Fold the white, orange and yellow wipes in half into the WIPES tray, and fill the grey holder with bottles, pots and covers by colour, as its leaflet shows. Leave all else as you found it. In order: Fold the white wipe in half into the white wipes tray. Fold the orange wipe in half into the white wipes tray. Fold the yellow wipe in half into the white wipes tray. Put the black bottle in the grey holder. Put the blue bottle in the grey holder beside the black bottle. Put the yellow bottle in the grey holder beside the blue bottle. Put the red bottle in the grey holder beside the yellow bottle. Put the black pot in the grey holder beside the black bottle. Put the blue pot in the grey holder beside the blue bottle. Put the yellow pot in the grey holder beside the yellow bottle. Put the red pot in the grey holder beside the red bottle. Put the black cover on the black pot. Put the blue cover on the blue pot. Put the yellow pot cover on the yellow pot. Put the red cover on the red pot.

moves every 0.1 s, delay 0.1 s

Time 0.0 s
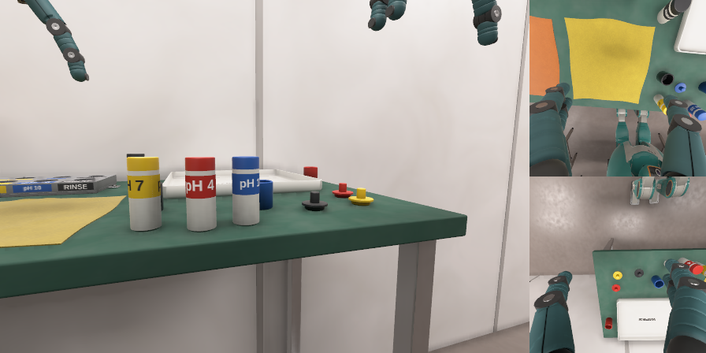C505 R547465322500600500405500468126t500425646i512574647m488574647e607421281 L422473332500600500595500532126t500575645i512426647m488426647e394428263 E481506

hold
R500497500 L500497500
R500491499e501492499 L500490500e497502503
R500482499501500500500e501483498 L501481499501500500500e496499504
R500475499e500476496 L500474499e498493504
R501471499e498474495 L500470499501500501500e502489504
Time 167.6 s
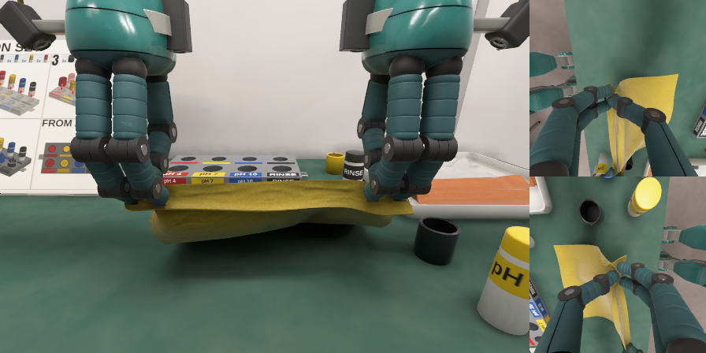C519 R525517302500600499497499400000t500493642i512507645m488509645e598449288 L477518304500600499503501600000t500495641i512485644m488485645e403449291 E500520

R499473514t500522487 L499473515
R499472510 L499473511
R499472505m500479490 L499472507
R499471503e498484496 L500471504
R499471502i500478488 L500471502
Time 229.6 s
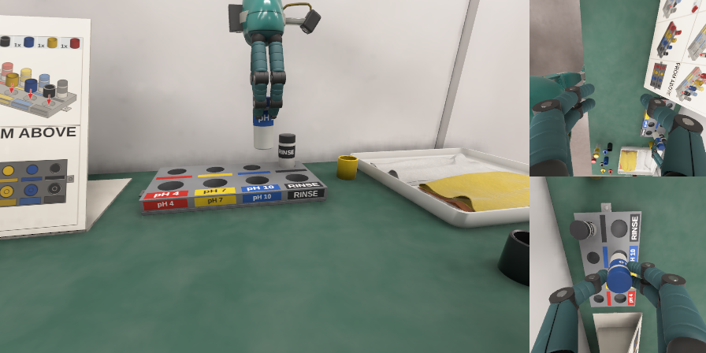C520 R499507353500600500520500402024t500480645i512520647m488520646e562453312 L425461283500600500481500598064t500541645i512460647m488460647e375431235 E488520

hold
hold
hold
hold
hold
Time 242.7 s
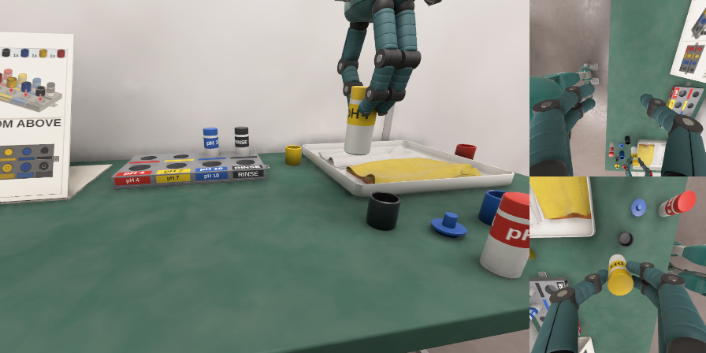C519 R528503332500600499520499402024t500480645i512519646m488522646e598450301 L425461282500600500481500598064t500541645i512460647m488460647e374431235 E488520

R468502525
R467503524
R467504523
R466504521
R468505519501500500500
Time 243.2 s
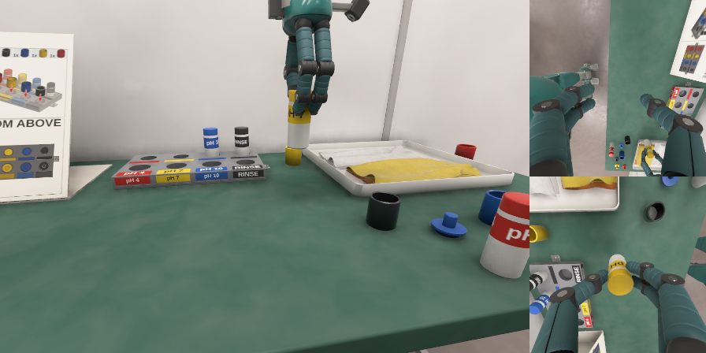C519 R511505345500600499520499402024t500480645i512519646m488522646e578452309 L425461282500600500481500598064t500541645i512460647m488460647e374431235 E488520

R470505517
R472505515
R476504512
R486502507
R496501502501500500500
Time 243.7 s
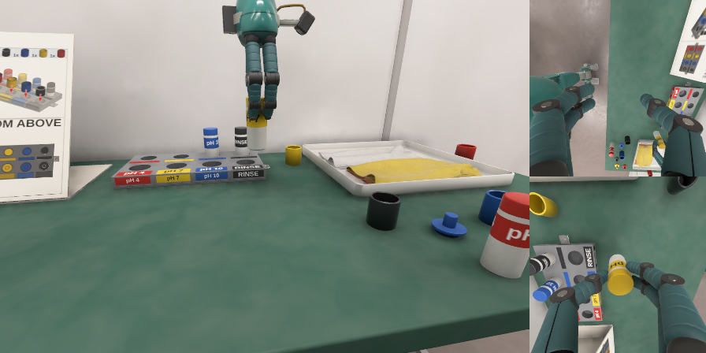C519 R496507353500600499520499402024t500480645i512519646m488522646e559454312 L425461282500600500481500598064t500541645i512460647m488460647e374431235 E488520

hold
R501500500
B500501500
B504504500
B509509500
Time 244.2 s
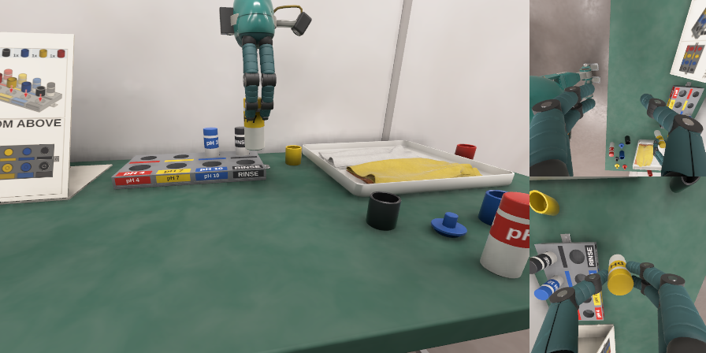C519 R496508354500600500520500402024t500480645i512519646m488522646e558454312 L425461282500600500481500598064t500541645i512460647m488460647e374431235 E488520

B516516500
B522523501
B528528501
B531532501
B533534500
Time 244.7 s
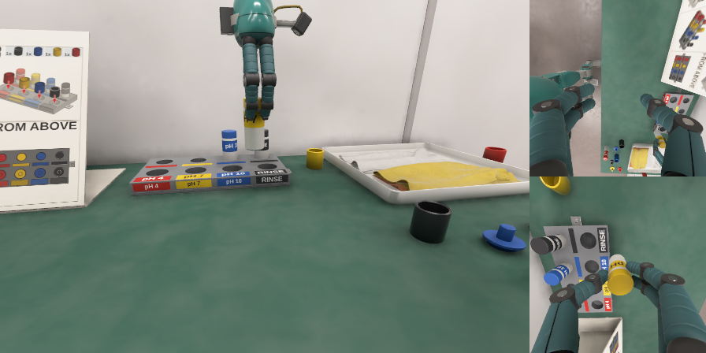C519 R496507354500600500520500402024t500480645i512519646m488522646e560454311 L425461282500600500481500598064t500541645i512460647m488460647e376431234 E488520

B533534500
B533534500
B531532501
B528528501
B523523501
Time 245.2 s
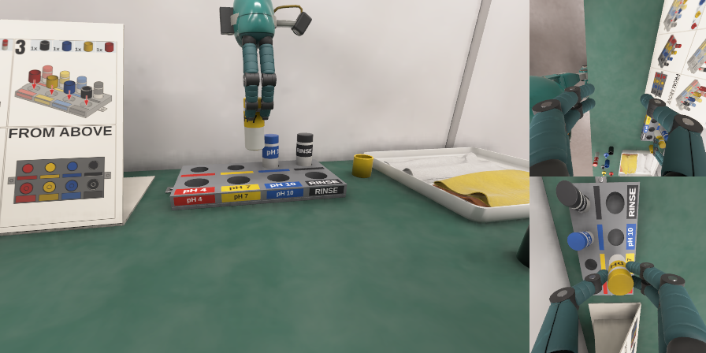C519 R496508354500600499520499402024t500480645i512519646m488522646e560454311 L425461282500600500481500598064t500541645i512460647m488460647e376431234 E488520

B517518500
B511511500
hold
hold
hold
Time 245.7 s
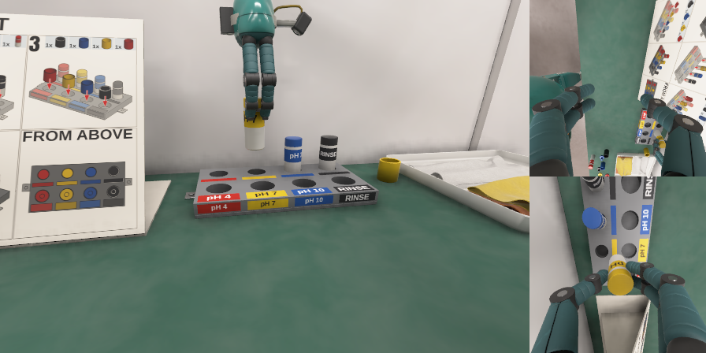C519 R496508354500600499520499402024t500480645i512519646m488522646e558454312 L425461282500600500481500598064t500541645i512460647m488460647e374431235 E488520

hold
hold
hold
hold
hold
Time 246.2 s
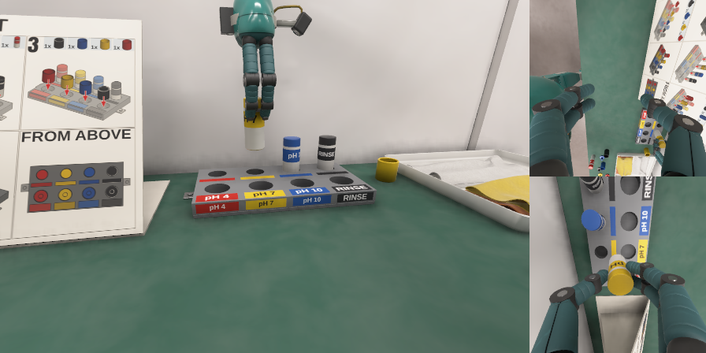C519 R496508354500600500520499402024t500480645i512519646m488522646e558454312 L425461282500600500481500598064t500541645i512460647m488460647e374431235 E488520

R499501507
R498503515
R498505520
R498507520
R498510517
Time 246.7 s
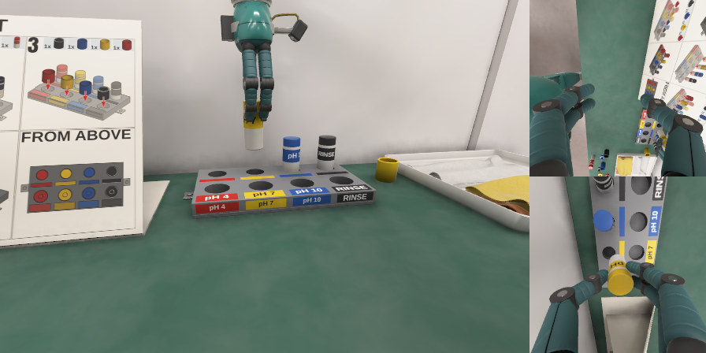C519 R496509360500600499520499402024t500480645i512519646m488522646e554455312 L425461282500600500481500598064t500541645i512460647m488460647e374431235 E488520

R499512513501501500500
R500514508
R500515503
R499516500
R500514499
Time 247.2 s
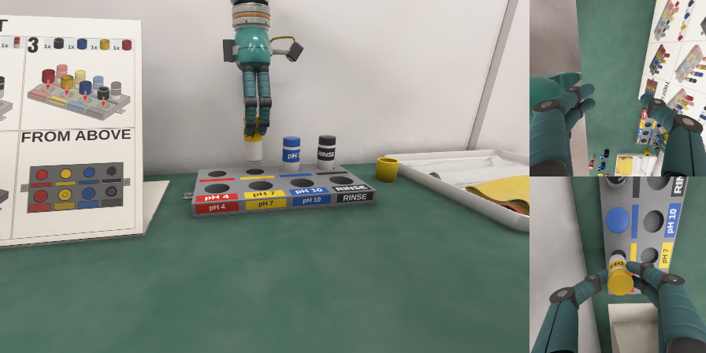C519 R495516365500600500519500402024t500480645i512519646m488522646e548459312 L425461282500600500481500598064t500541645i512460647m488460647e374431235 E488520

R500508500
hold
R500500500
hold
hold
R501501501498500500500
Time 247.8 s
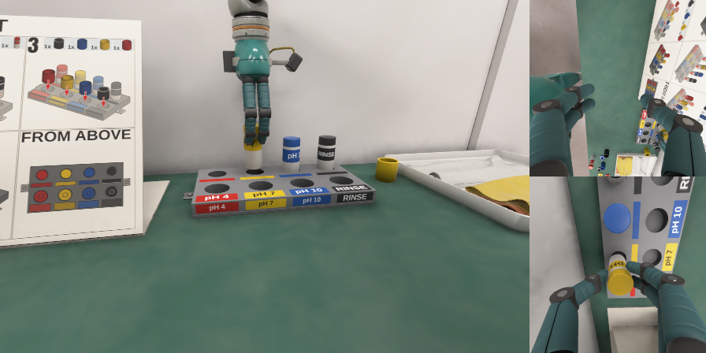C519 R495520365500600500519500402024t500480645i512519646m488522646e549461313 L425461282500600500481500598064t500541645i512460647m488460647e374431235 E488520

R502502501497500500500
R501502500496499501500
R501502500496500501500
hold
hold
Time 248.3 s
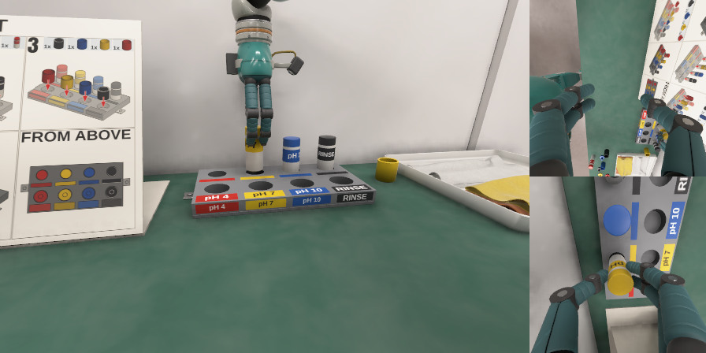C519 R496521365499600494519494402024t500480645i512519646m488522646e546462312 L425461282500600500481500598064t500541645i512460647m488460647e374431235 E488520

hold
R501501501
R501502501
R501503501
R500503500
R500504500
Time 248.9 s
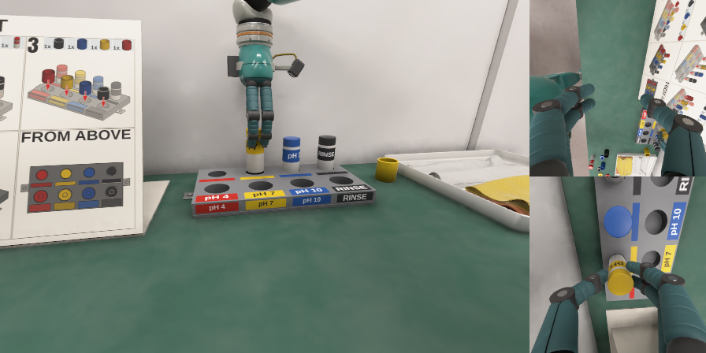C519 R496522365499600494519494402024t500480645i512519646m488522646e546463312 L425461282500600500481500598064t500541645i512460647m488460647e374431235 E488520

R500504500
R500505500
R500506500
R500506500
R500506500
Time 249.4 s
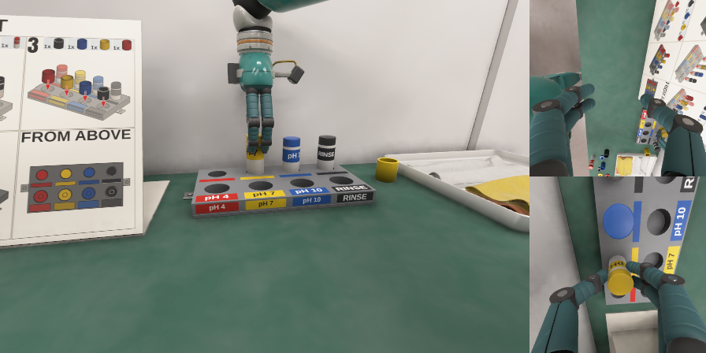C519 R496524365499600494519494402024t500480645i512519646m488522646e546464312 L425461282500600500481500598064t500541645i512460647m488460647e374431235 E488520

R500506500
R500506500
hold
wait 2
R500501500t500505499i500496499m500495499
Rt500499500i500499500m500499500
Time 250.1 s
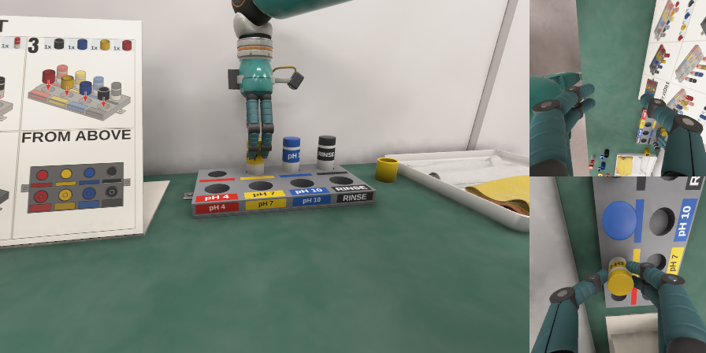C519 R496526365499600494519495402024t500479646i512519646m488522646e546466312 L425461282500600500481500598064t500541645i512460647m488460647e374431235 E488520

R500500499t500499500i500502500m500502500
R500499500t500498500i500503500m500503500
R500492500t500497500i500504500m500504500
R500483500t500492500i500509500m500508500
R500478500t500491500i500509500
R500480500m500504500
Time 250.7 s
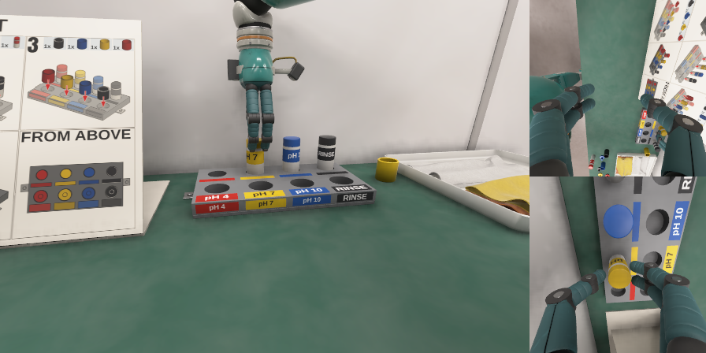C519 R496521365499600494519495402038t500473646i512526647m488529646e546464312 L425461282500600500481500598064t500541645i512460647m488460647e374431235 E488520

R500488500
hold
hold
hold
R507492493t500496500i500504500m500504500
R514485486
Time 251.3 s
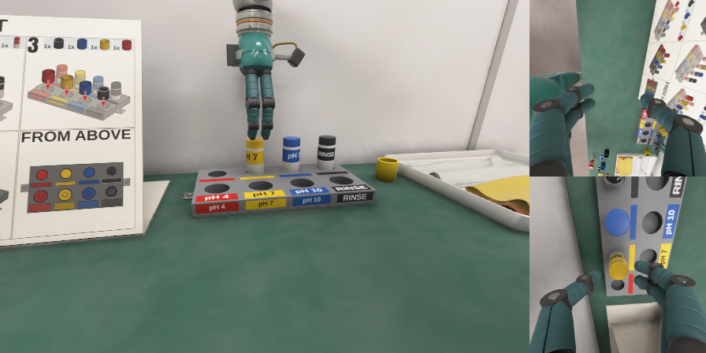C519 R496517365499600494519494402046t500468646i512531647m488531646e545461312 L425461282500600500481500598064t500541645i512460647m488460647e374431235 E488520

R520482480
R522485476
R526491473
R529497470
R533500467500499500500
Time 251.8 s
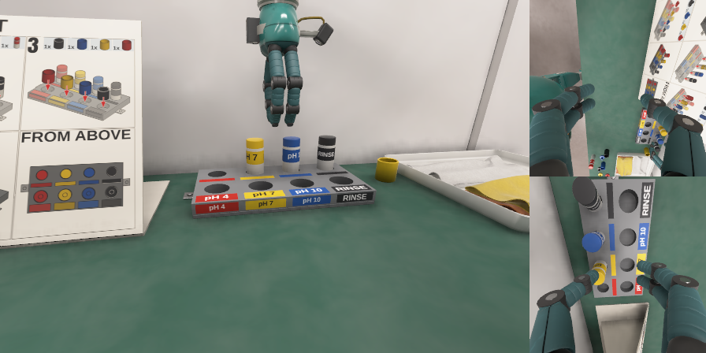C519 R506510354499600495519495402053t500464646i512534647m488535646e566456312 L425461282500600500481500598064t500541645i512460647m488460647e374431235 E488520

R535500464501499500500
R536500462502500500500
R537500461502500500500
R537500462
R536501462500499500500
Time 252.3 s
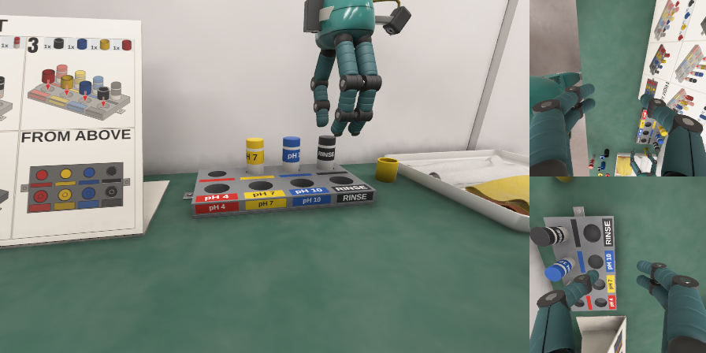C519 R525510335499600499519499402053t500464646i512534647m488535646e593454304 L425461282500600500481500598064t500541645i512460647m488460647e374431235 E488520

R534500464
R533500466500500499500e535490472
R531500469
R527500472
R524500476
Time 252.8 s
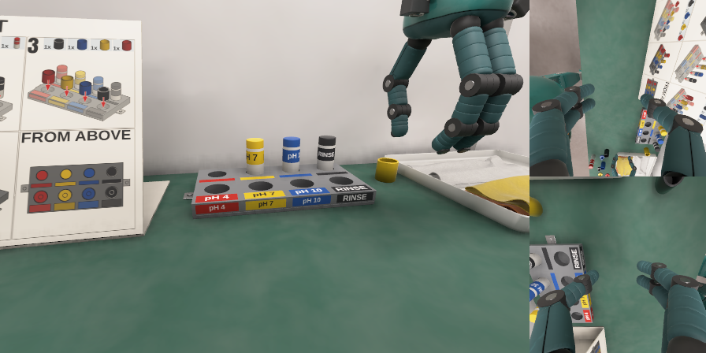C519 R543510316500600501520501402053t500464646i512534647m488535646e613450290 L425461282500600500481500598064t500541645i512460647m488460647e374432235 E488520

R519500480
R511500488
hold
hold
hold
